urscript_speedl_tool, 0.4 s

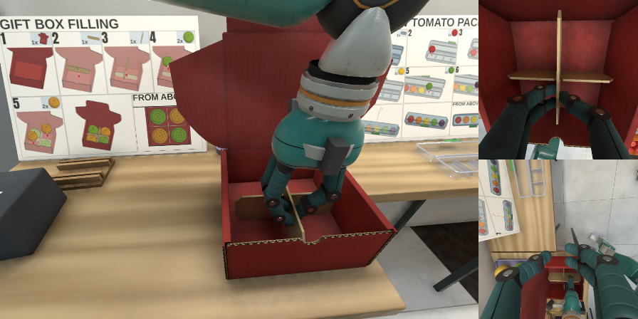R 309 21 214, -1 99 10, 8 10 -99, 20, tips 0 -19 146, 12 18 147, -12 18 147. L 73 218 171, -6 100 0, 100 6 4, 0, tips 0 8 145, 12 -8 146, -12 -7 146. Base. Head 20 37. Camera 274, 0 61 80, 100 0 0

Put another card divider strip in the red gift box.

speedl(in_tool([0.000, 0.000, 0.000, 0.00, 0.00, 0.00]), a=5) # right
rq_move(215) # right
set_thumb([0.000, 0.000, 0.000]) # right
set_index([0.000, 0.000, 0.000]) # right
set_middle([0.000, 0.000, 0.000]) # right
speedl(in_tool([-0.001, 0.001, 0.020, 0.00, 0.00, 0.00]), a=5) # left
rq_move(255) # left
set_thumb([0.000, 0.008, 0.003]) # left
set_index([0.000, -0.004, 0.002]) # left
set_middle([0.000, -0.007, 0.002]) # left
set_base([0.000, 0.000, 0.000])
set_head([0.00, 0.00])
